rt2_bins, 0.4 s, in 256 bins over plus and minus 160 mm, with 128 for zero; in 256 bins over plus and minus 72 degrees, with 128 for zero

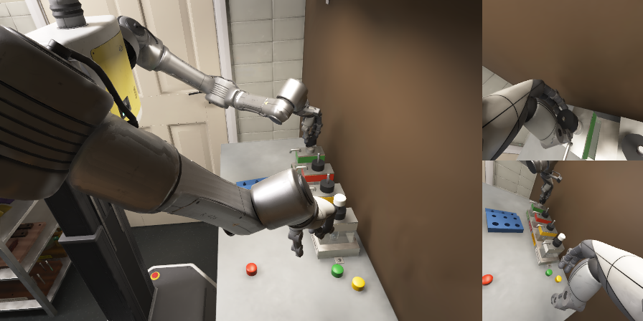R 552 -341 1100, 0 0 -100, 71 71 0, 52, tips 13 16 134, 26 85 135, 7 85 135, -11 44 71. L 683 192 1034, 0 0 -100, -67 -74 0, 36, tips 14 -24 134, 26 -76 135, 6 -76 135, -11 -47 60. Base. Camera 431 -769 1615, -1 82 -57, 100 -3 -7

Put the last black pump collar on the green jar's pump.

0 128 128 128 128 128 128 126 128 128 128 128 128 128 128 128 128 128 128 128 128 127 117 128 128 128 203 127 128 128 128 128 128 128 128 128 128 128 128 128 128 128
